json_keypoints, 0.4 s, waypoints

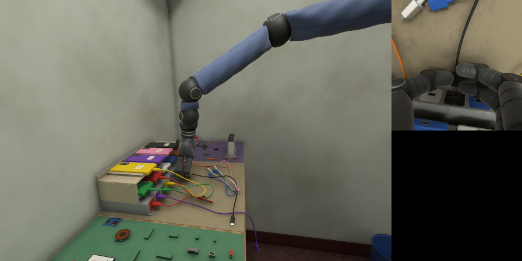R 932 -148 824, 16 -5 -99, -29 95 -10, 5, tips 0 -17 160, 15 8 162, -15 14 161. Base. Camera 495 499 1200, 49 -84 -23, -87 -49 -5
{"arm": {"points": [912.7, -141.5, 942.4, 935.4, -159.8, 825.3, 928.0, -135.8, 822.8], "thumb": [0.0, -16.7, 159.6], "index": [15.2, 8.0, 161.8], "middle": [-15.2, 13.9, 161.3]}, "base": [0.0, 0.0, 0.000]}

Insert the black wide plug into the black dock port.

{"arm": {"points": [912.8, -140.9, 942.2, 935.1, -156.9, 824.9, 929.3, -137.8, 823.0], "thumb": [0.0, -8.7, 154.6], "index": [15.2, 1.0, 156.8], "middle": [-15.2, 5.9, 157.4]}, "base": [0.1, 0.0, 0.000]}
